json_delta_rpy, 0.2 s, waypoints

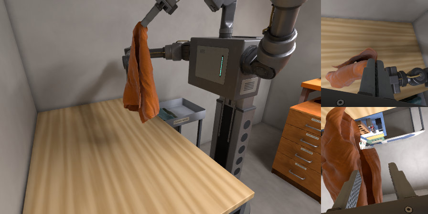R 488 -21 1071, 8 95 -31, -100 8 0, 46. L 520 65 1346, 58 -41 -71, -36 -90 23, 2. Base. Camera 805 686 1320, -45 -80 -39, -87 49 0

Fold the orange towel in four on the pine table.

{"right": {"position": {"x": -2.3, "y": 12.5, "z": -0.4}, "rotation": {"roll": 1.1, "pitch": 0.0, "yaw": -1.5}}, "left": {"position": {"x": -0.3, "y": 0.1, "z": 0.3}, "rotation": {"roll": -0.1, "pitch": 0.0, "yaw": 0.0}, "grip": 0.00}}
